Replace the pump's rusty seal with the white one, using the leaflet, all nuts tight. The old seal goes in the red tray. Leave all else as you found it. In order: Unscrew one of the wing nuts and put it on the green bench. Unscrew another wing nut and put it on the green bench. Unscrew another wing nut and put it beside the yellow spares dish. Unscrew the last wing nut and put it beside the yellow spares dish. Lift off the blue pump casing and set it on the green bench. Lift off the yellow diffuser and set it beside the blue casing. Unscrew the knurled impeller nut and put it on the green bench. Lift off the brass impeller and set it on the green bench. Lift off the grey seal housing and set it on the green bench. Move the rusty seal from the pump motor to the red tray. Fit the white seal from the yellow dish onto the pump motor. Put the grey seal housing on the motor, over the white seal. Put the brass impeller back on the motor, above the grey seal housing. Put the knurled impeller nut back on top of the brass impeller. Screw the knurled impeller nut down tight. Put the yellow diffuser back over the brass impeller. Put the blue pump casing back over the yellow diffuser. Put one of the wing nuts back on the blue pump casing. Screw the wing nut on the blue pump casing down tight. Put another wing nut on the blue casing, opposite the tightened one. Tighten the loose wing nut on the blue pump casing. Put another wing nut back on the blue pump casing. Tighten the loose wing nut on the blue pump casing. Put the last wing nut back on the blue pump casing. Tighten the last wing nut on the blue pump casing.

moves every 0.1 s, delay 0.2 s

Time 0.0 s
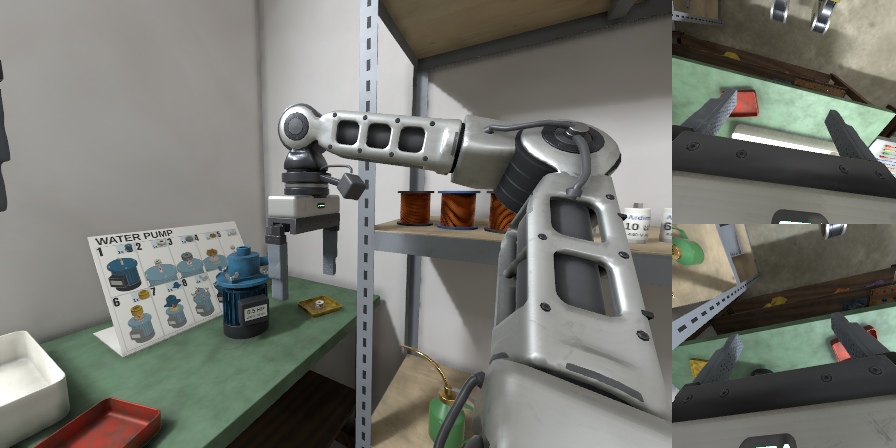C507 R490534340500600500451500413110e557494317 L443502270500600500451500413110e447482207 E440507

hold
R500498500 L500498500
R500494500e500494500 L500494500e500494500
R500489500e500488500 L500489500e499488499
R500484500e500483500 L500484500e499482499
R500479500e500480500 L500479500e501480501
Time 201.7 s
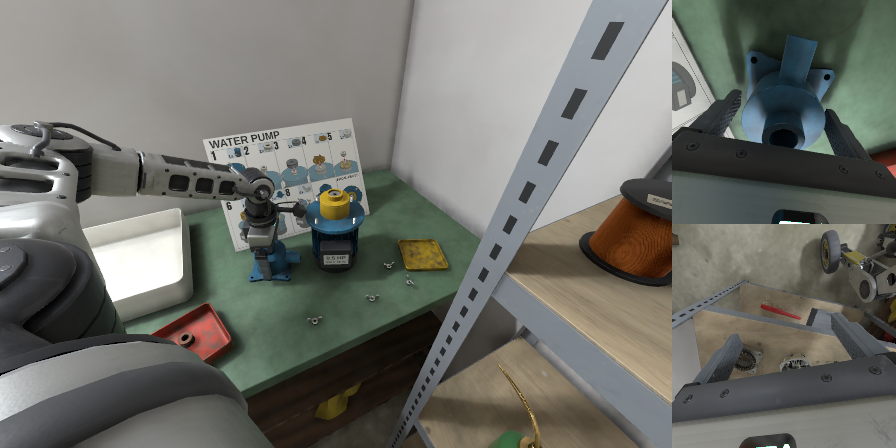C539 R587618148500600500421500562110e567497128 L459621363500600500503500400100e412534319 E539539

L500500500500500500490
L500500500500500500490
L500500500500500500490
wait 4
L500483500
L500465500
L501450500
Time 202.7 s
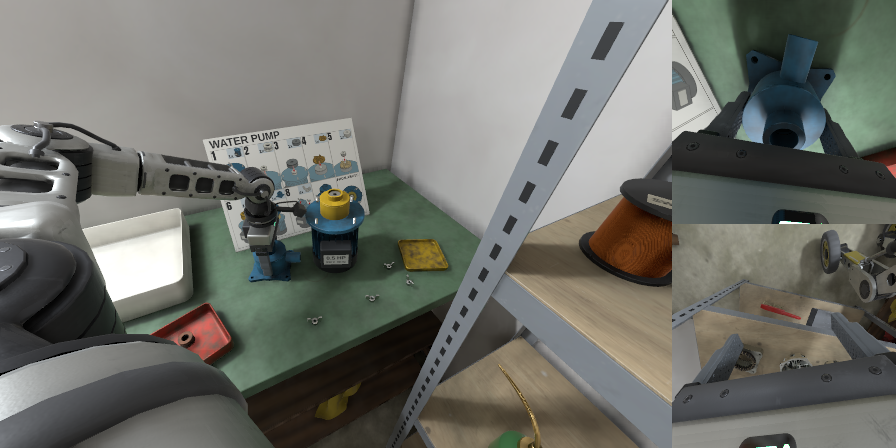C539 R587618148500600500421500562110e567497128 L459621363500600500504500400080e412534319 E539539

L503444500
L505441501
L507440502
L511440503
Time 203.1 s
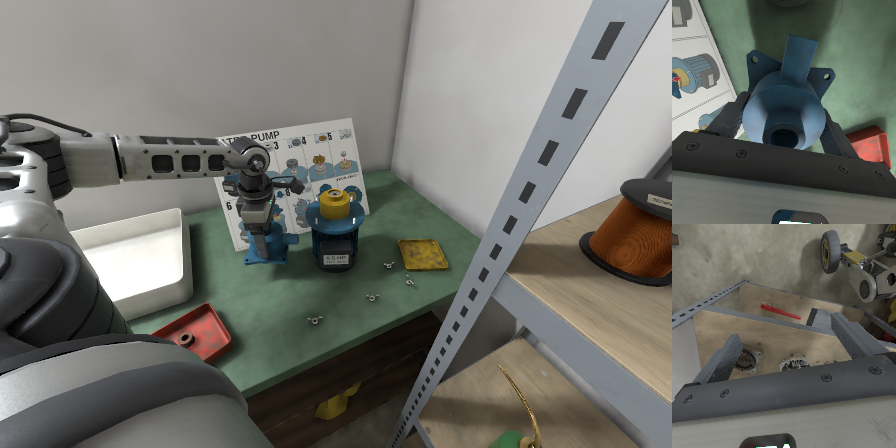C539 R587618148500600500421500562110e567497128 L460603363500600500503500400080e408531315 E539539

L516441504
L523444505
L530449506e526486519
L539459508e532483521
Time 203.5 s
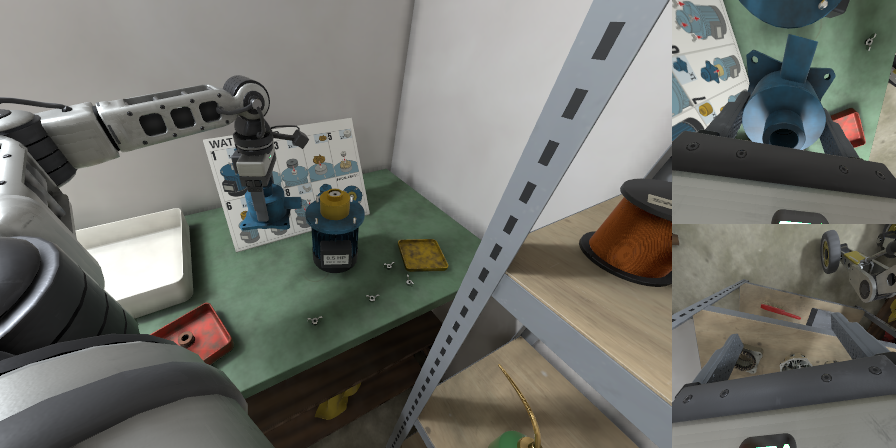C539 R587618148500600500421500562110e567497128 L464577364500600500504500400080e410528317 E539539

L547470511
L553488512
L554503512
L543515509
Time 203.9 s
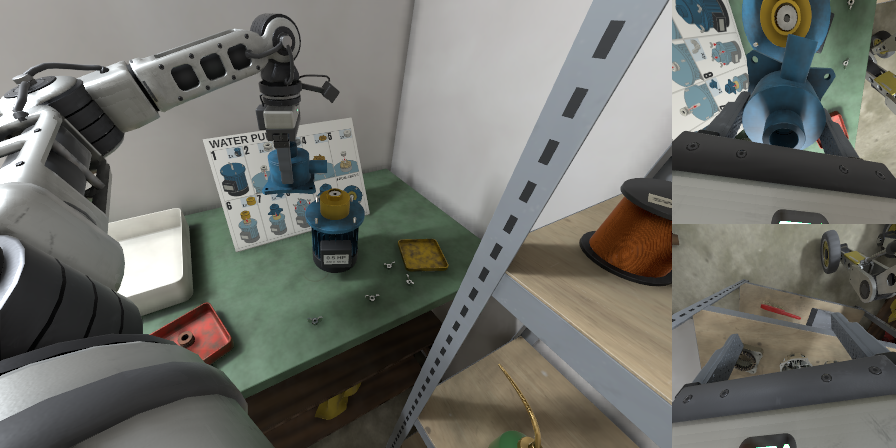C539 R587618148500600500421500562110e567496128 L480559368499600500504500400080e424522326 E539539

L529519506
L513516503
L503509501
L500503500
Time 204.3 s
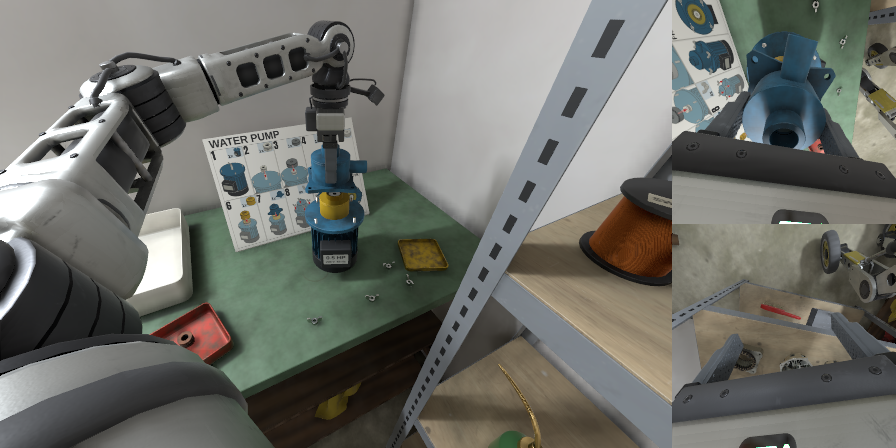C539 R587618148500600500421500562110e567496128 L498564372499600500504500400080e440521332 E539539

hold
hold
hold
L499503500500501499500
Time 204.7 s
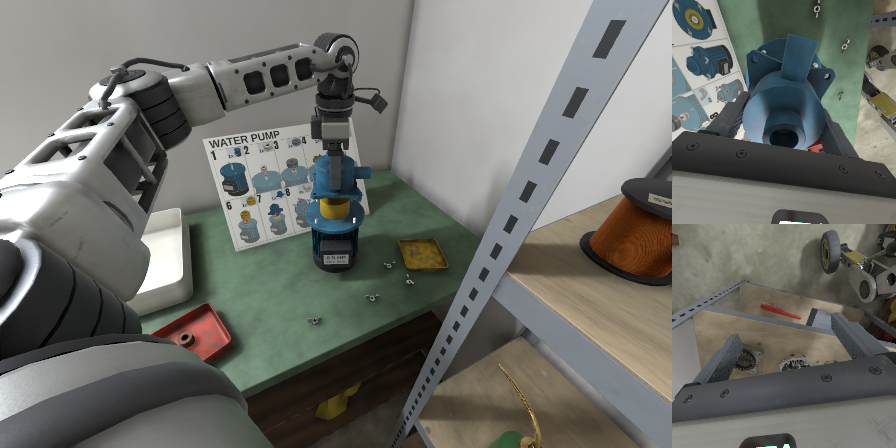C539 R587618148500600500421500562110e567496128 L500567372500600500504500400080e440522333 E539539

L499508500
L499513500
L500514500
L500513500
L500510500
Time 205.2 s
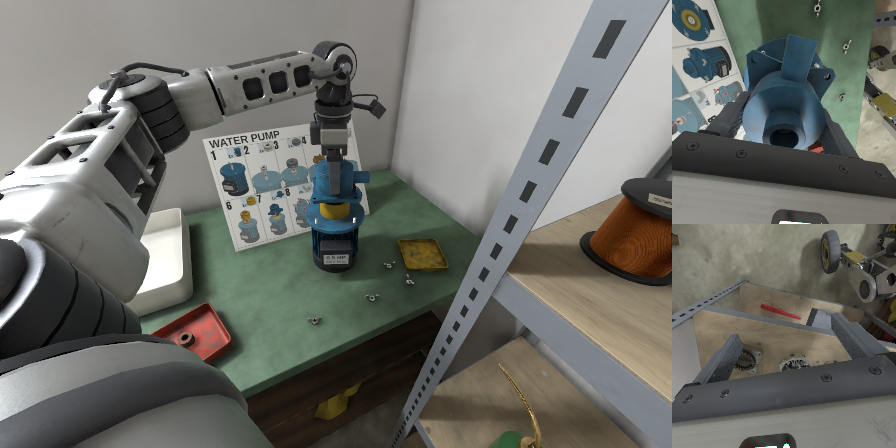C539 R587618148500600500421500562110e567496128 L499570372500600500503500400080e439523333 E539539

L500505499
hold
L500499500
hold
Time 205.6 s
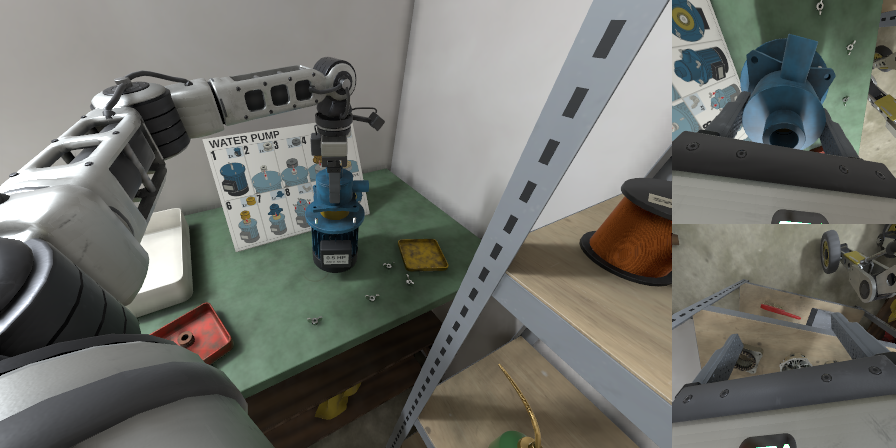C539 R587618148500600500421500562110e567496128 L499575372500600500503500400080e439525333 E539539

L500500500
L500506499
L500512499
L500513500
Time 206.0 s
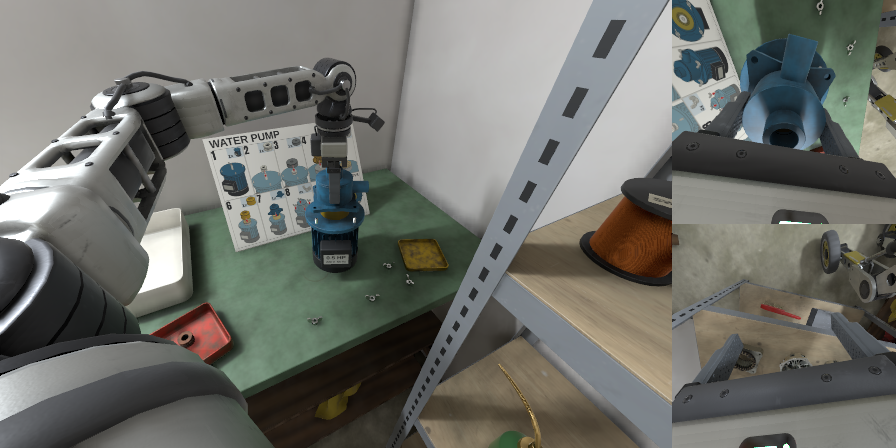C539 R587618148500600500421500562110e567496128 L499575372500600500503500400080e439525333 E539539

L500511500
L500506500
hold
hold
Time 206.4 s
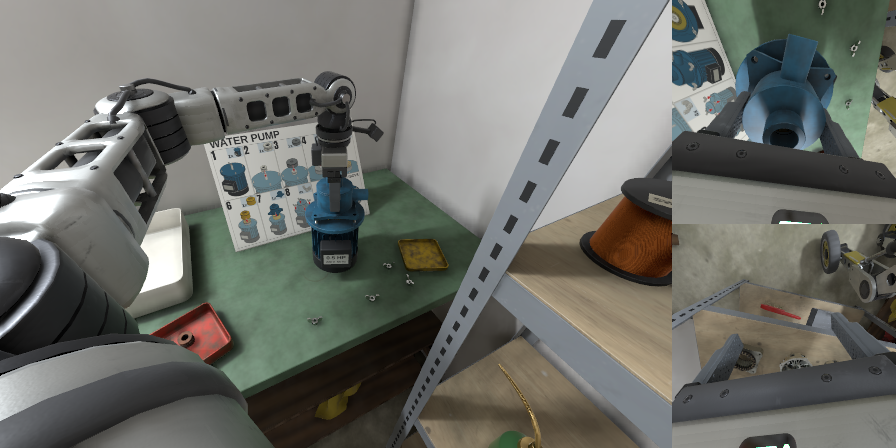C539 R587618148500600500421500562110e567496128 L499581372500600500503500400080e439527333 E539539

L500503500
L500507500
hold
L500502500500500500520
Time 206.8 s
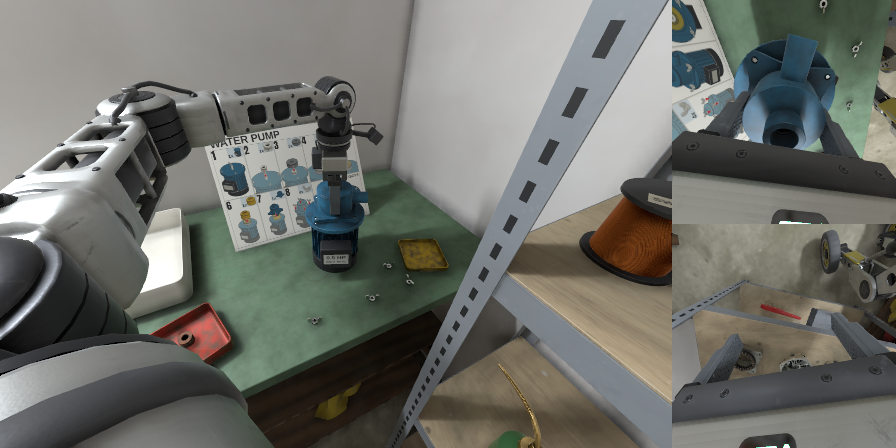C539 R587618148500600500421500562110e567496128 L499583372500600500503500400080e439528333 E539539

hold
hold
hold
hold
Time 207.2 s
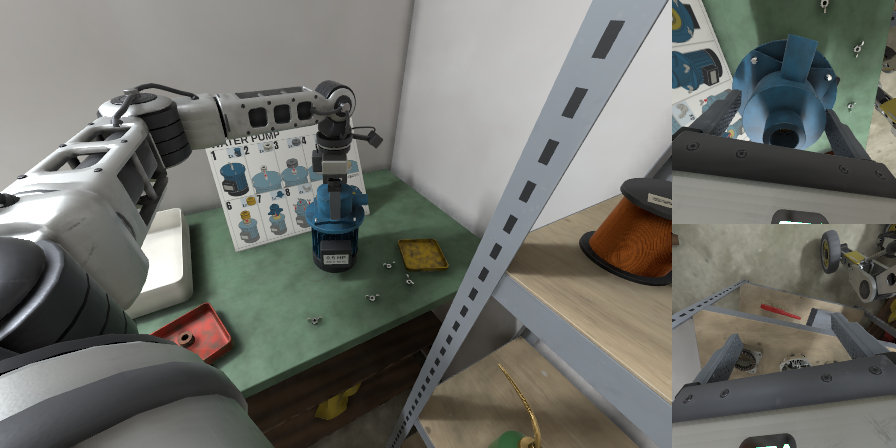C539 R587618148500600500421500562110e567496128 L500584372500600500503500400100e439528333 E539539

hold
L499486500
L499472500
L500464499
L503464499e506484501
L515470496500498501500
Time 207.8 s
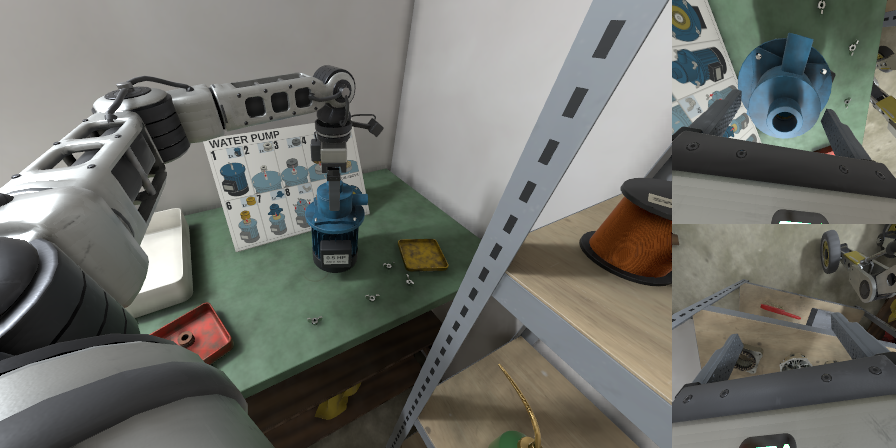C539 R587618148500600500421500562110e567496129 L499576372500600500503500400100e439526333 E539539

L530478491500496501500
L545491487500495500500
L554505484500495500460
L553524484500494500460
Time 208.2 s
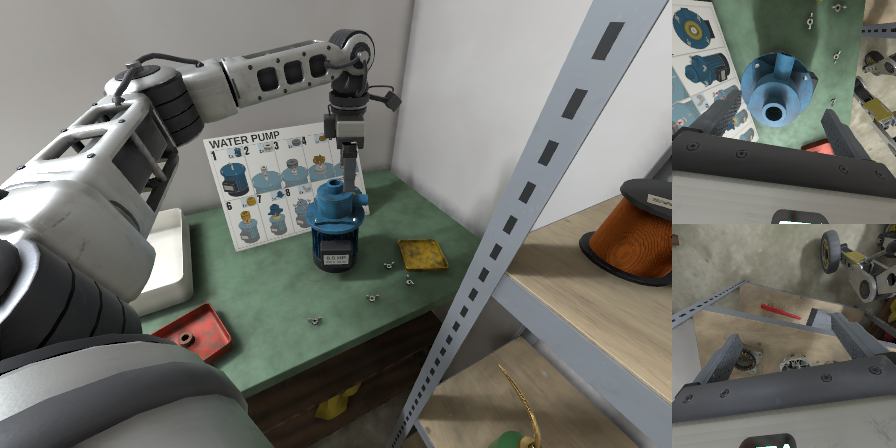C539 R587618148500600500421500562110e567497128 L508565370500600500507500400100e445521334 E539539

L545540487500494500460
L532552491500494500460
L522558494500494499460
L513560497500494499484
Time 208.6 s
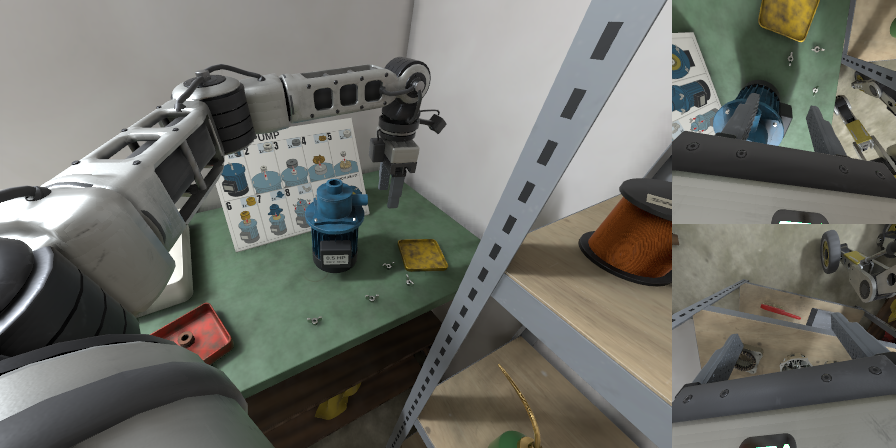C539 R587618148500600500421500562110e567497128 L529577364499600500515500401045e462524335 E539539

L506559498501495500500
L502552499501497500500
L500543500
L499534500
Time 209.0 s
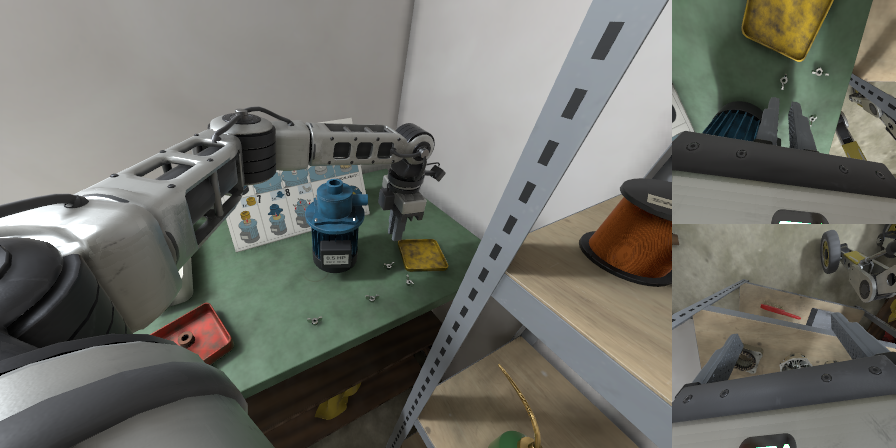C539 R587618148500600500421500562110e567496128 L534602362499600500523500403014e468535335 E539539

L500527500
L500515500
hold
hold
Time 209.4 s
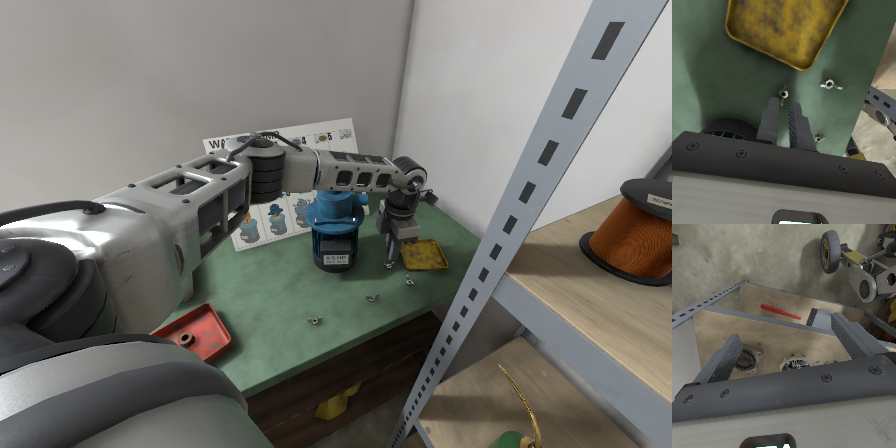C539 R587618148500600500421500562110e567496128 L534616362500600500523500403014e470542334 E539539

hold
L500510501
L500519501
L500520500
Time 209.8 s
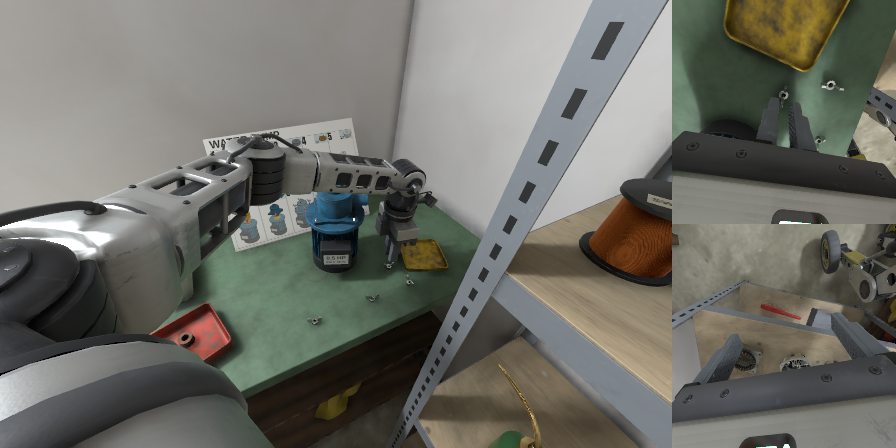C539 R587618148500600500421500562110e567496128 L534616362500600500523500403014e470543334 E539539

L500514500
L500508499
hold
hold
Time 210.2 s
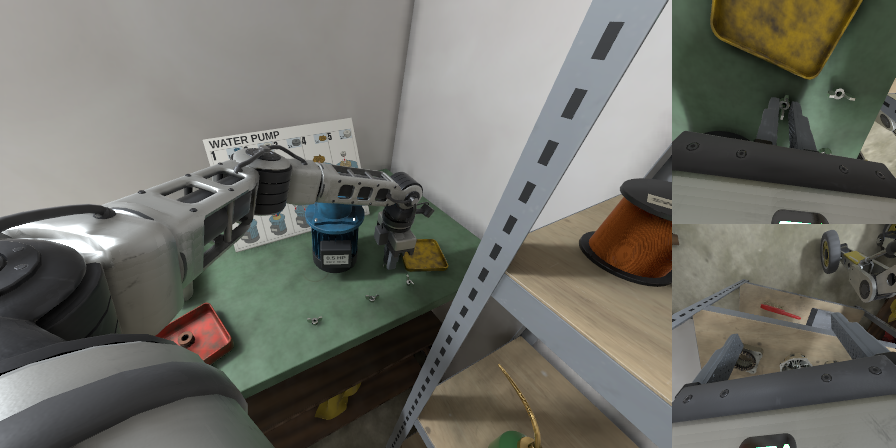C539 R587618148500600500421500562110e567496128 L534624362500600500523500403014e472546333 E539539

L500499500500500500486
hold
hold
hold
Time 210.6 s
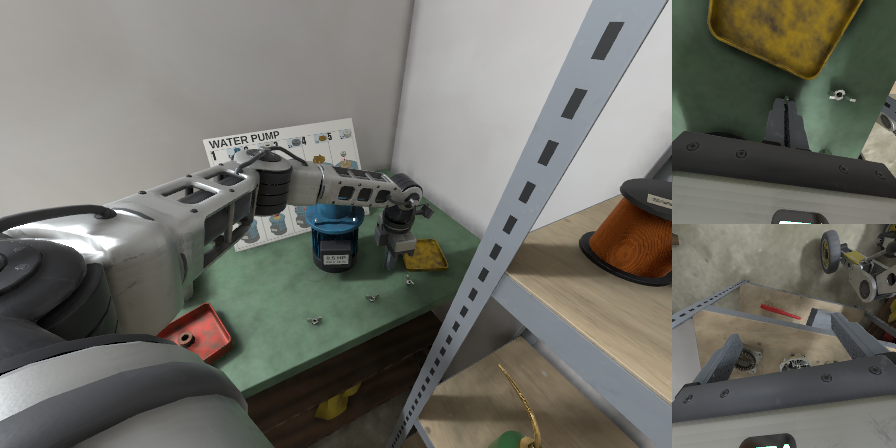C539 R587618148500600500421500562110e567497128 L534624362500600500523500403002e472547333 E539539

hold
hold
L500483500
L500465501500502500500e492480505
L498448502500509500500e491470507
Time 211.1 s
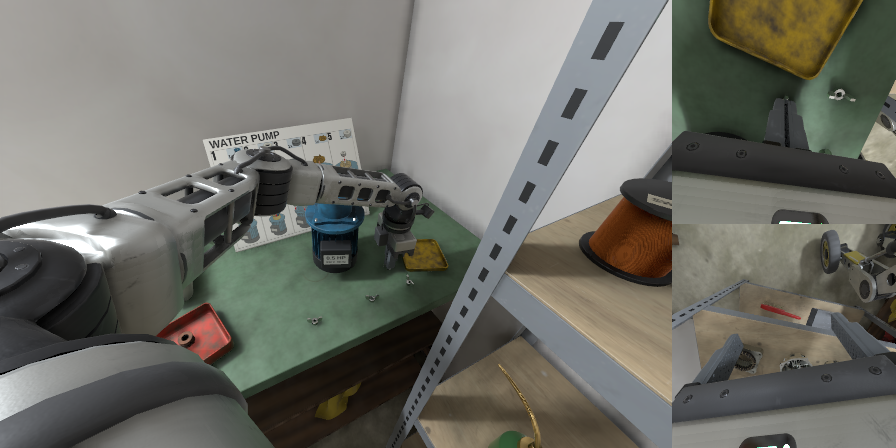C539 R587618148500600500421500562110e567496128 L534623362500600500523500403002e472547333 E539539

L496439502499517500500e490471506
L493433506499521500500e488471504
L488433511500522500500
L481436516500523500500
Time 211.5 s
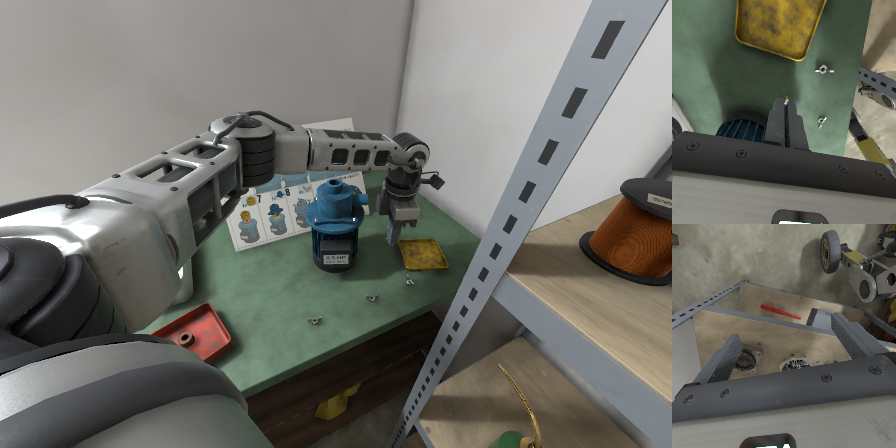C539 R587618148500600500421500562110e567496128 L533600363500600500506500400002e468536335 E539539

L475441522500522501500
L467451529499522501500
L461465534500522500500
L464489531500519500500
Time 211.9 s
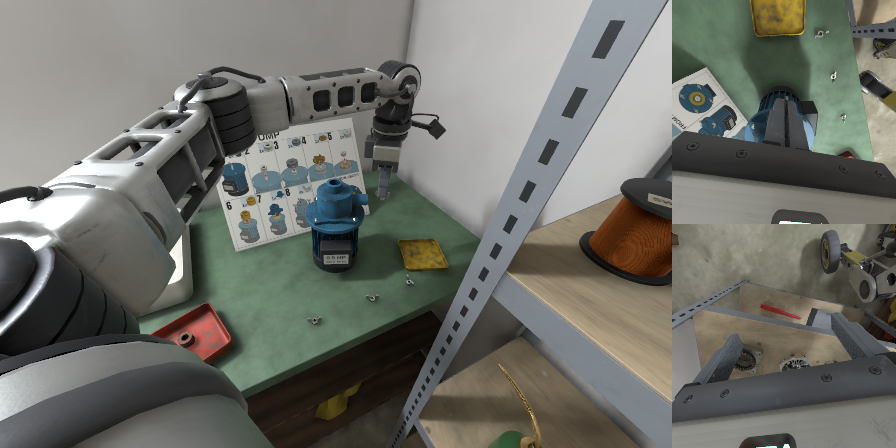C539 R587618148500600500421500562110e567496129 L524573371500600500473500404002e462524336 E539539

L472511524500515500500
L485523513500509501500
L495524505
L500519500
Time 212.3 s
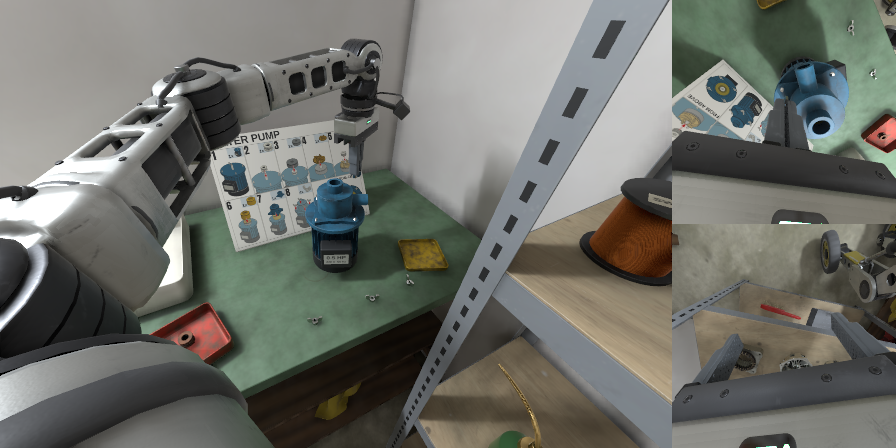C539 R587618148500600500421500562110e567496128 L510570383500600499450500414002e456522335 E539539

L501513500
L501507500
hold
hold
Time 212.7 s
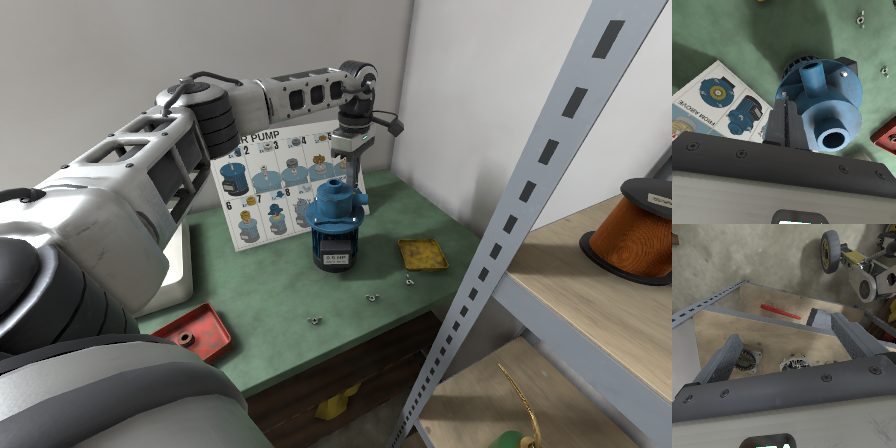C539 R587618148500600500421500562110e567496129 L510578383500600500449500414002e456526336 E539539

hold
L500506500
L499511500
L499511500
L500508500
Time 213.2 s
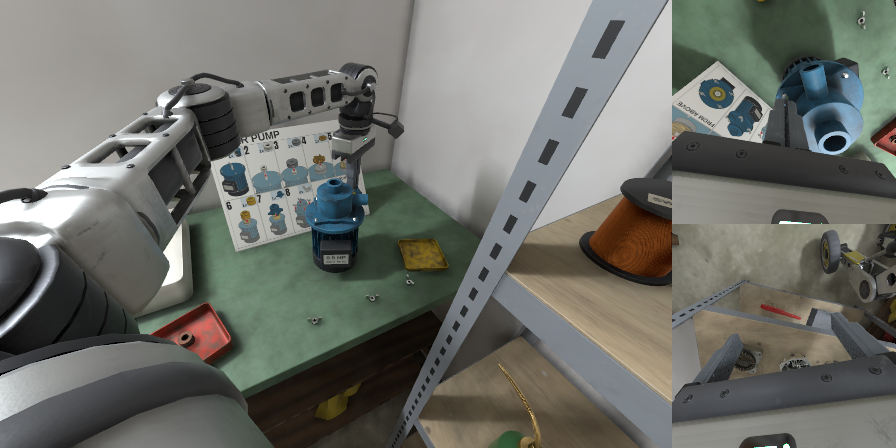C539 R587618148500600500421500562110e567496129 L510579383500600500449500414002e456526336 E539539

L500506499
L500505500500502500500
L500503500500512500500
L499501500500520500500
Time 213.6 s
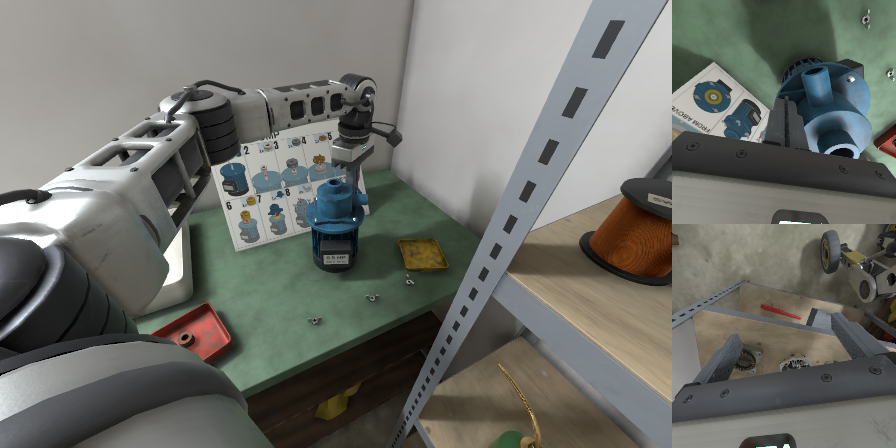C539 R587618148500600500421500562110e567496129 L510583383500600500449500414002e455528336 E539539

L499499500500515500500
L499497500
L499497500500501500500
hold
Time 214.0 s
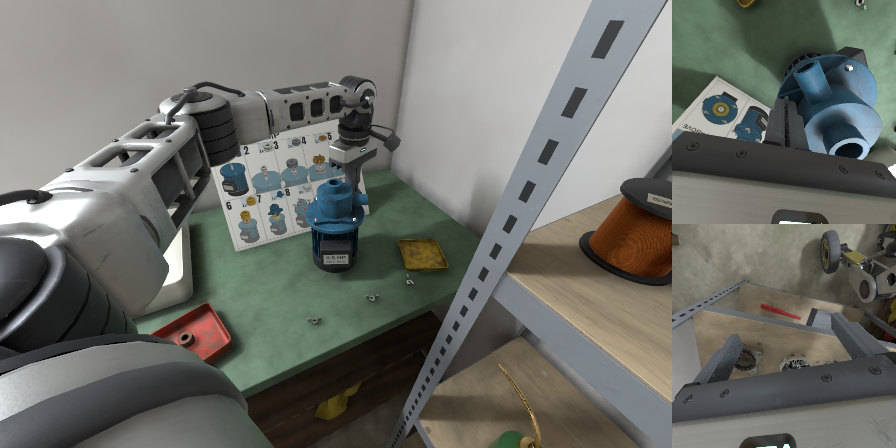C539 R587618148500600500421500562110e567496128 L510583383500600500433500426002e455528336 E539539

hold
L499497500500500500510
L499497500500500500507
hold
hold
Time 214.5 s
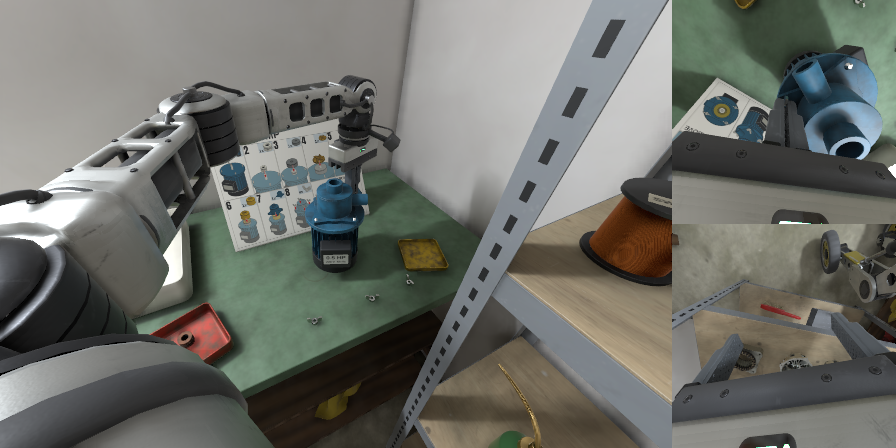C539 R587618148500600500421500562110e567496128 L510583383500600500432500427002e455528335 E539539

L501501501497500503500
L502503502491500509500
L503503501490500510500
hold
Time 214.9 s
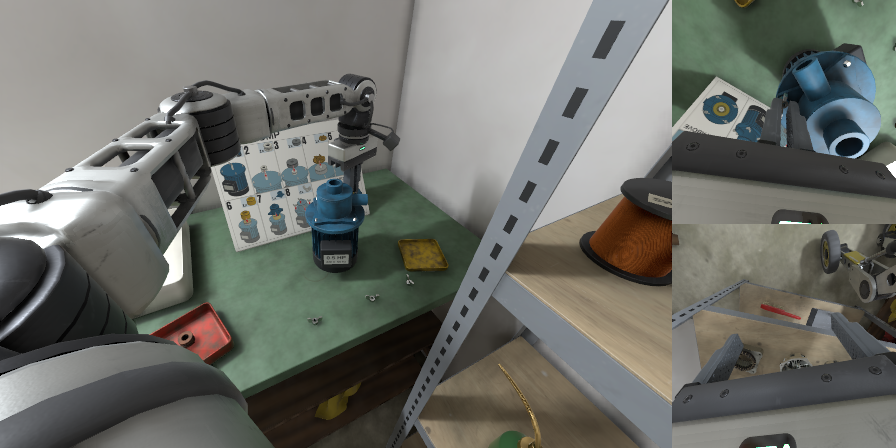C539 R587618148500600500421500562110e567496129 L509583383498600498432498427008e457528336 E539539

L500501500499500501513
hold
hold
hold
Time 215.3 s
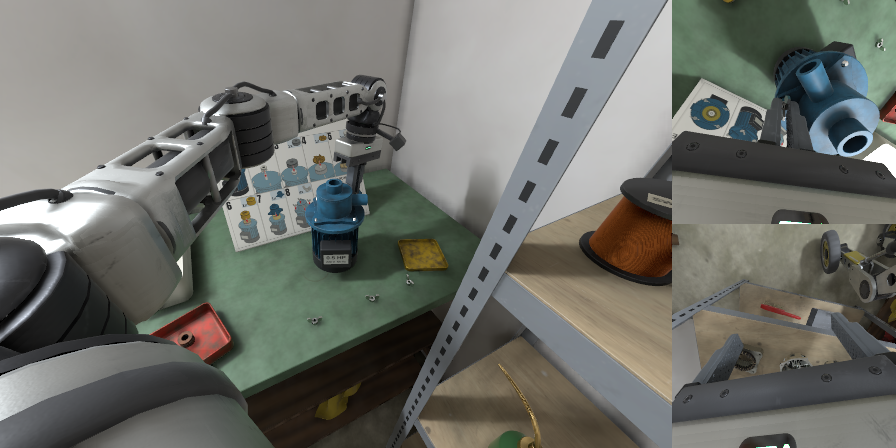C539 R587618148500600500421500562110e567496129 L510584383490599489433485428010e468528335 E539539

L497500506501500499500
L491500517502500498500
L497500521505500495500
L512499518508500492500
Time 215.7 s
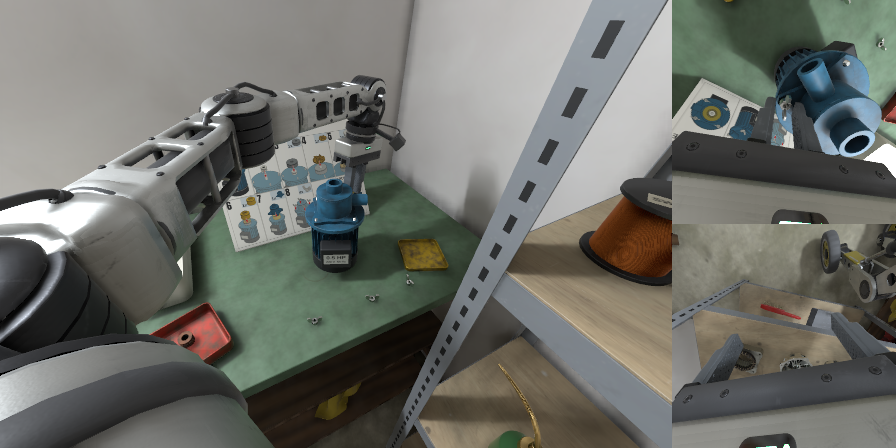C539 R587618148500600500421500562110e567496129 L509584384490599489432485428022e468528335 E539539

L521498509508500493500
L523499494505500496500
L519500483501500500505
L514501479498500502500
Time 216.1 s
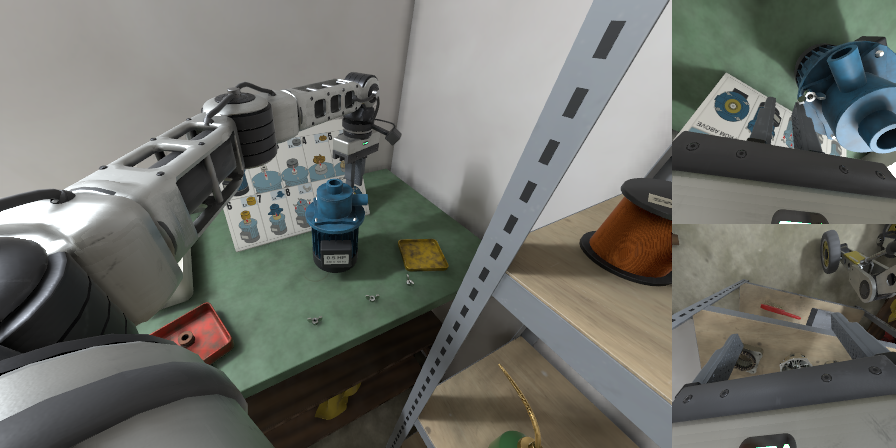C539 R587618148500600500421500562110e567496128 L512583391499600498432498427022e469528335 E539539

L503501480494500504500
L487502484491499507500
L479502493492499507500
L480501505496500504500
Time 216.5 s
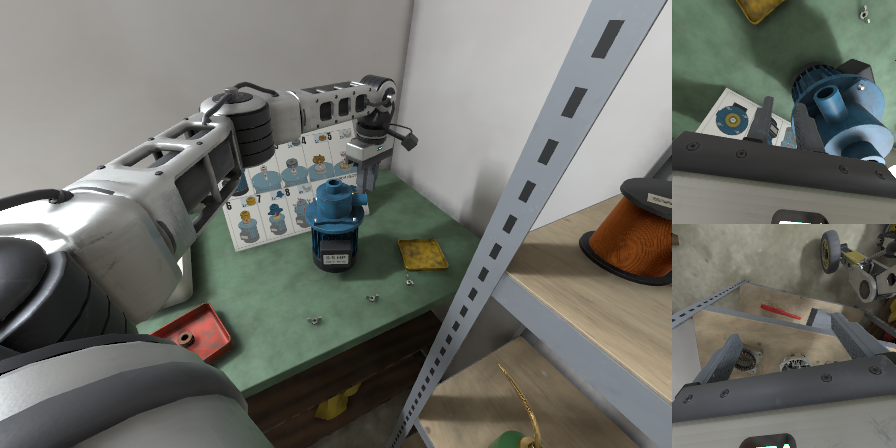C539 R587618148500600500421500562110e567496129 L518584384496600496432495427027e468528335 E539539

L483500516
L483500522502500499500
L494500522506500496500
L512499518509500492500
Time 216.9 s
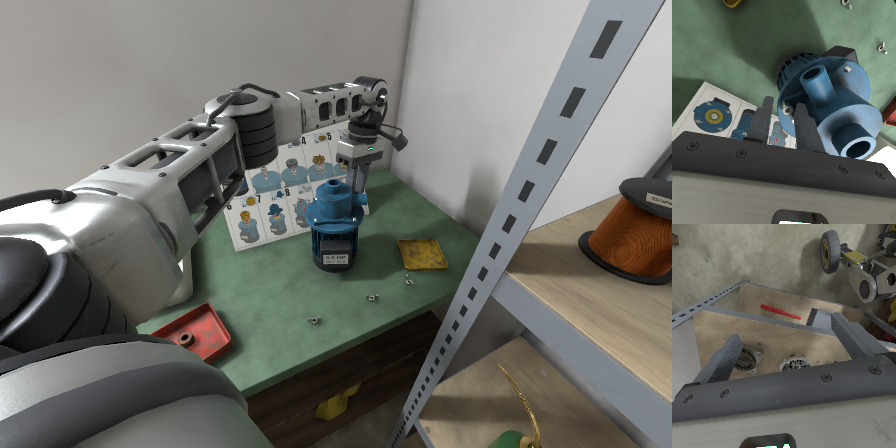C539 R587618149500600500421500562110e567496129 L510584385490599489433485428027e470529335 E539539

L522498508508500493500
L522499493504500496500
L518500482501500500500
L514500478498500502500
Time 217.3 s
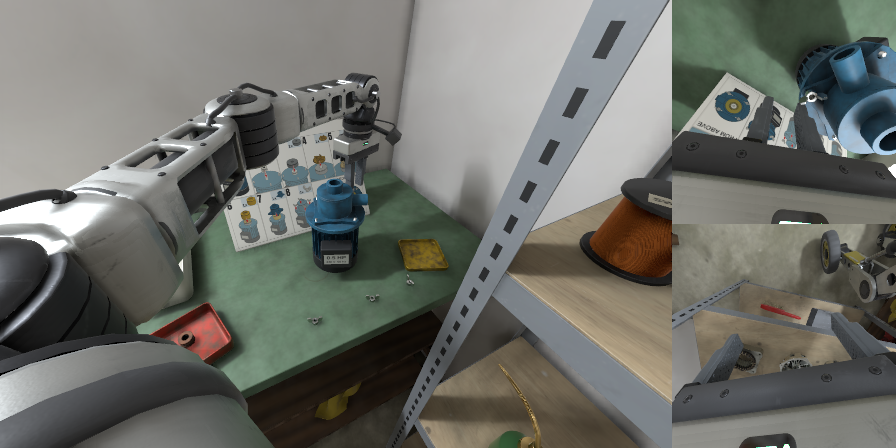C539 R587618148500600500421500562110e567496129 L513584392499600498432498427027e470529335 E539539

L504501480495500504500
L488502485492500507500
L479502493492500507500
L479501505495500504500
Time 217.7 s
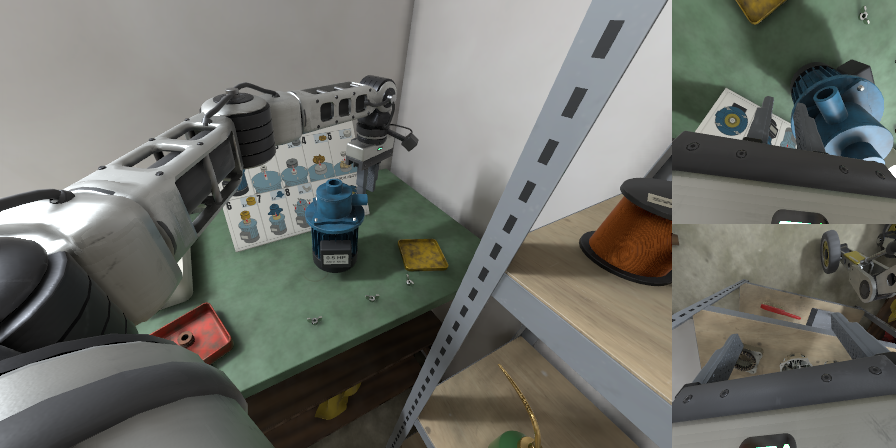C539 R587618148500600500421500562110e567496129 L518584384496600496432495427027e468529335 E539539

L482501516499500501500
L483500522502499499500
L494500522505500496500
L513498518509500492500
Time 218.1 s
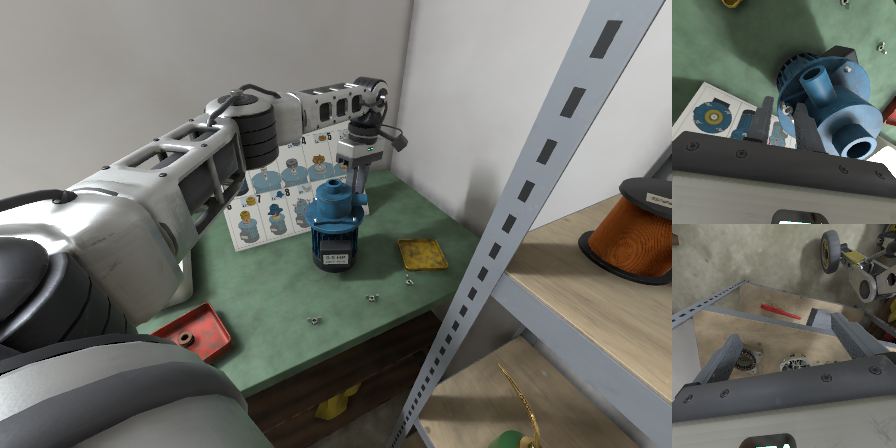C539 R587618149500600500421500562110e567496129 L510584385490599489432485428027e470529335 E539539

L522498508509500492500
L522499493
L518500482500500500500
L514501478498500502500e499496500
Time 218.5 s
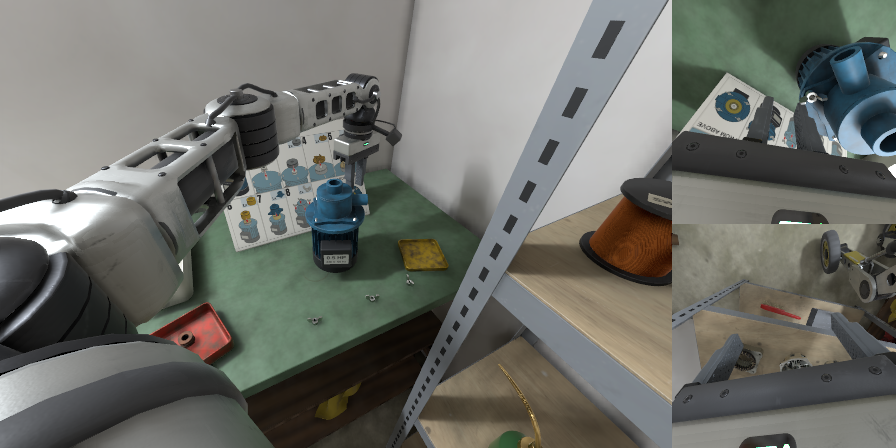C539 R587618148500600500421500562110e567496129 L513584392499600499432498427027e469529335 E539539

L503501480495500504500
L487501484491500507500
L479502493492500507500
L480501505496500504500
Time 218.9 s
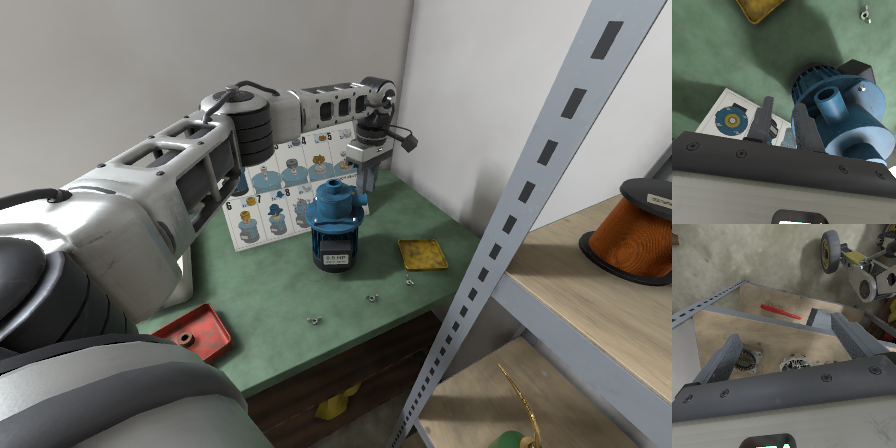C539 R587618148500600500421500562110e567496128 L518584384496600497432495427027e468528335 E539539

L482500516
L484500522502499499500
L495500522505500495500
L512498519509500492500
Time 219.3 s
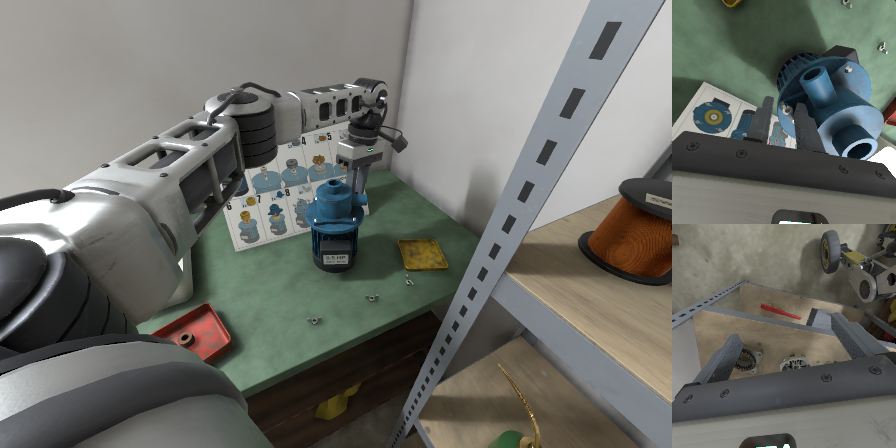C539 R587618149500600500421500562110e567496129 L510585385490599489433485428027e470528335 E539539

L522498509509500493500
L523499493
L518500481
L514500478498500501500
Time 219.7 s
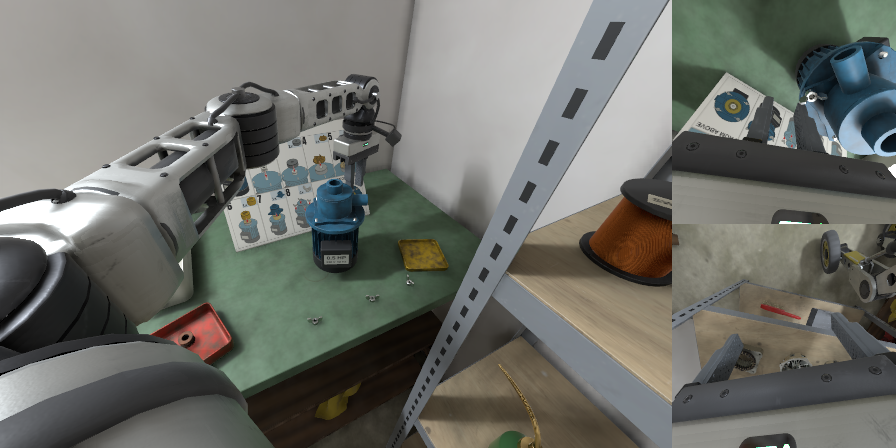C539 R587618148500600500421500562110e567496128 L513584392499600498432498426027e470528335 E539539

L503501481495500504500
L488502485492500508500
L480502492492500508500
L481501503495500504500
